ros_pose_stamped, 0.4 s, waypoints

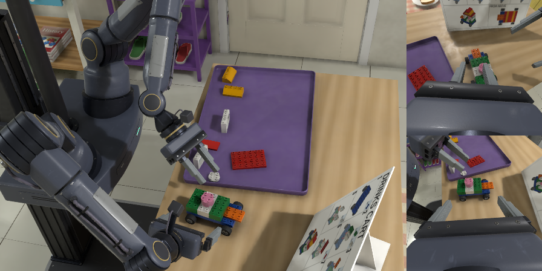R 449 -308 120, 15 81 -57, 98 -19 0, 110. L 447 -149 118, 68 -39 -62, -50 -87 -1, 40. Base. Camera 691 -958 1093, -21 68 -71, 97 22 -7
right_pose: {position: {x: 0.4489, y: -0.3080, z: 0.1199}, orientation: {x: -0.683, y: -0.565, z: -0.357, w: 0.296}}
right_gripper: {position: 0.1100}
left_pose: {position: {x: 0.4475, y: -0.1488, z: 0.1176}, orientation: {x: 0.870, y: -0.233, z: 0.421, w: 0.110}}
left_gripper: {position: 0.0401}
base: {forward: 0.0000, left: 0.0000, turn_left: 0.000}

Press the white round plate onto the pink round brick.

right_pose: {position: {x: 0.4489, y: -0.3081, z: 0.1199}, orientation: {x: -0.683, y: -0.565, z: -0.357, w: 0.296}}
left_pose: {position: {x: 0.4426, y: -0.0993, z: 0.0996}, orientation: {x: 0.831, y: -0.428, z: 0.316, w: 0.165}}
base: {forward: 0.0002, left: -0.0001, turn_left: 0.000}
